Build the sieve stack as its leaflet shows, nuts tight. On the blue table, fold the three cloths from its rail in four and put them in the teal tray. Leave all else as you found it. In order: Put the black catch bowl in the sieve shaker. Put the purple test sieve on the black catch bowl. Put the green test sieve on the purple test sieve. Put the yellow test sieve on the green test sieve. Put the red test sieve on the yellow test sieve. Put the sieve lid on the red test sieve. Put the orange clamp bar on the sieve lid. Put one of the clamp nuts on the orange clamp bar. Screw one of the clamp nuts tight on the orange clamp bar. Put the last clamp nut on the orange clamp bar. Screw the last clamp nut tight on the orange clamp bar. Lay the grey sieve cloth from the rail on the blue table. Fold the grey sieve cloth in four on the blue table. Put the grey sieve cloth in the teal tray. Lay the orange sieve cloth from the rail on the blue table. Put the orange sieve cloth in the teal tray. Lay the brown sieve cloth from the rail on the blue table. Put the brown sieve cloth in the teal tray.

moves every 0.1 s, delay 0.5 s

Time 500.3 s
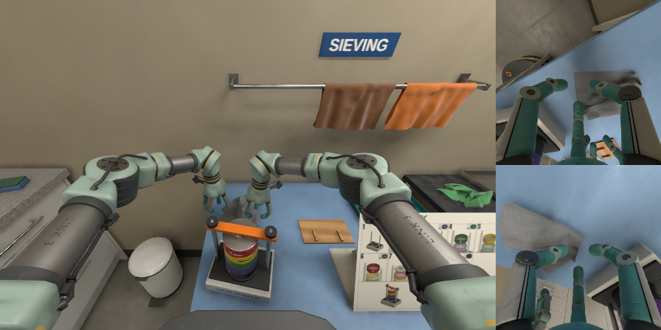C537 R512645367493600500495500400040t500472647i524514647m476514647e568563321 L471648375504600499501501600040t500528647i524486647m476486647e431565320 E500536

R521497500500501504500m499501500 L506512496501512501500
R515497500500501503500 L503509496500509501500
R508498499
R503498498500500501500 L500501498
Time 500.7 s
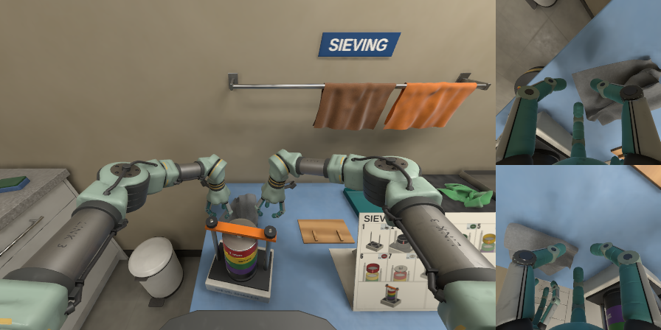C537 R524644368485599500494499400045t500469647i526515647m474515647e581564318 L473656373501600499524500597045t500530647i526485647m473485647e434570321 E500536

R500499498
hold
hold
hold
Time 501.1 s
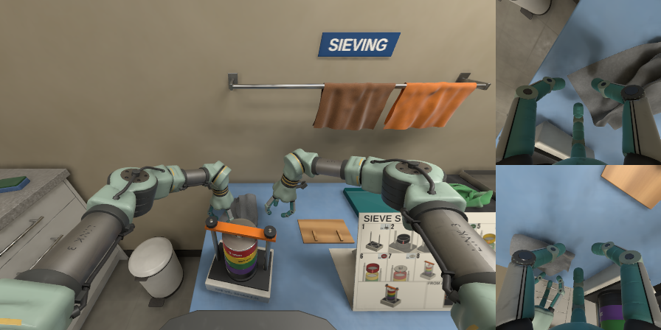C537 R531643369480598501493499400047t500469647i528516647m473516647e586564316 L475660372500600500537500593047t500531647i528484647m473484647e436572321 E500536

hold
hold
hold
R499498499 L499498498
hold
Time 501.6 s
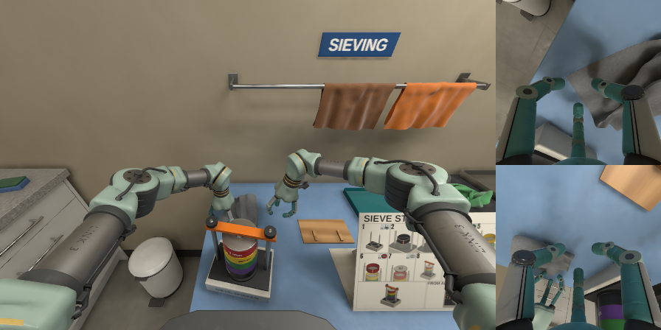C537 R531643369479598500493499400047t500469647i528516647m473516647e587564316 L475661372500600500538500593047t500531647i528484647m473484647e437572321 E500536

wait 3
L499502498
L499506498
L499509498
L500508498
L500506498
L500504498
L499504498
L499503498t500501500
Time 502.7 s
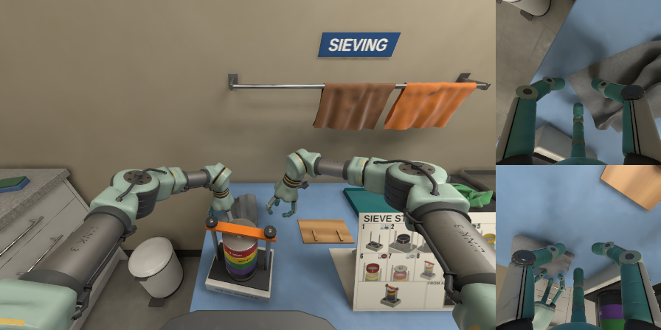C537 R531643369479598500493499400047t500469647i528516647m473516647e587564316 L475663372500600500538500592047t500531647i528484647m473484647e437574320 E500536

L499502498
hold
Li499501500
hold
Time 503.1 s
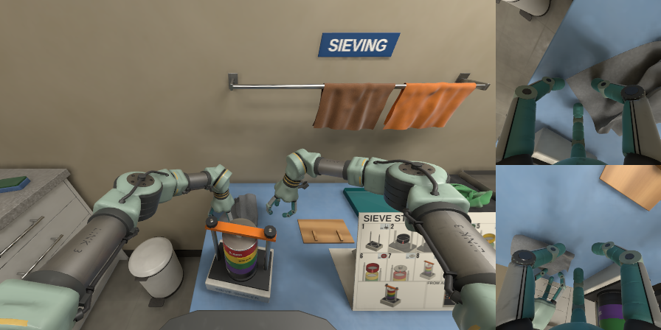C537 R531643369479598501493499400047t500469647i528516647m473516647e587564317 L475664373500600500538500593047t500531646i528484647m473484646e438575321 E500536

Lt500501501m499501500
hold
hold
Lt500499500i498502500m502501500
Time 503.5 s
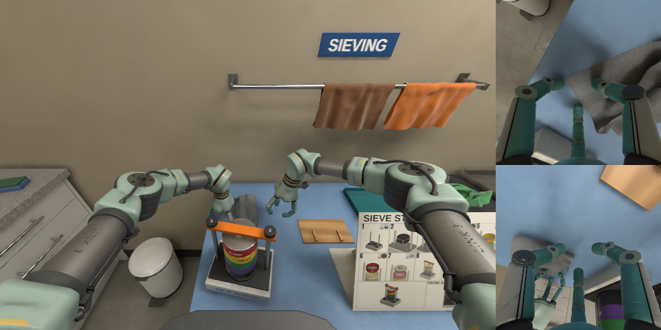C537 R531643369479598500493499400047t500469647i528516647m473516647e586564317 L475664373500600500538500592047t500531646i528484647m473484646e438575321 E500536

L499501498t500494498i492505497m508505497
Lt500488496i485509494m515509494
Lt500485495i482511492m519510492
L499500497t500488496i486508494m514508494
Li492505498m508504498
L499500497t500499501i500500502m500500502
L500501498t500502503i503498504m497498504
L500502498t500503503i504497503m496497503
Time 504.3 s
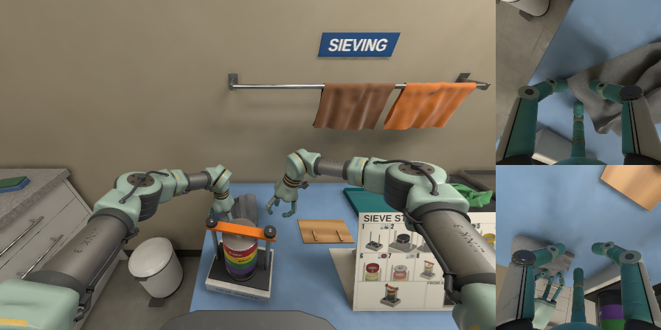C537 R531643369479598500493499400047t500469647i528516647m473516647e587564316 L475664373500600500538500592025t500522644i517490643m483491642e438575320 E500536

L500503498t500503503i504497503m496498503
L499503498t500504503i503498502m497498502
L499502498500501500500t500505503i503498502m496498502
Lt500506503i504498502m496498502
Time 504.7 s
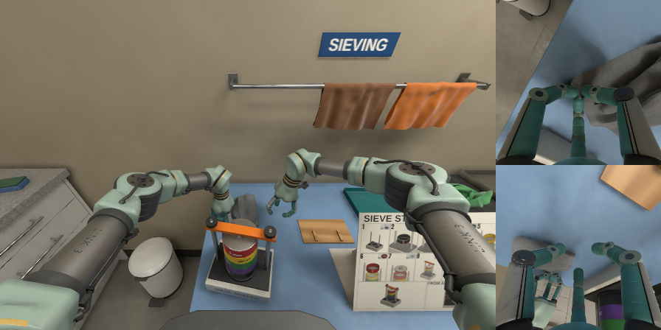C537 R531643369479598500493499400047t500469647i528516647m473516647e587564316 L475665372500600500538500592007t500514642i509495641m491495641e438575320 E500536

Lt500508503i506497502m494496503
Lt500510504i508495503m492495504
L499502497t500510503i508495503m492495503
Lt500509503i507496503m491495503
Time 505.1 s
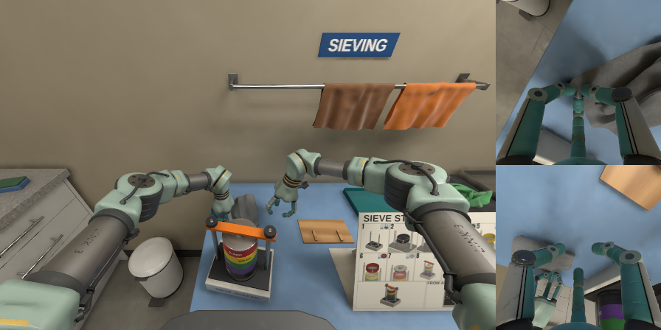C537 R531643369479598501493499400047t500469647i528516647m473516647e587564317 L475665373500600500538500593011t500513643i512493643m488493643e438575321 E500536

L499503497t500509503i507496502m492495503
L499502497t500501501i499500500m500500501
Lt500493498i491505497m509505497
Lt500487495i484510492m516509492
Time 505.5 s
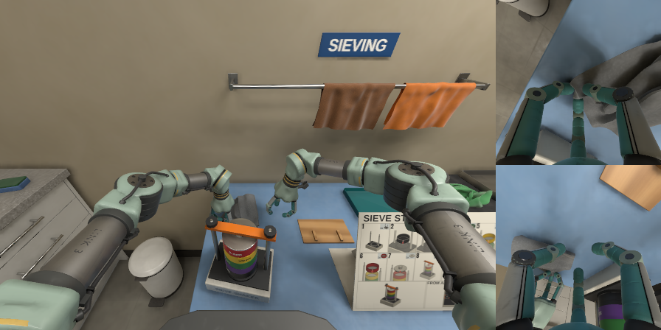C537 R531643369479598500493499400047t500469647i528516647m473516647e586564317 L475664373500600500539500592020t500518644i516491645m485491644e438575321 E500536

Lt500487495i484510492m516509492
Lt500492497i489507494m511507494
Li492504497m508504497
L499500498t500496499i494502497m507503497
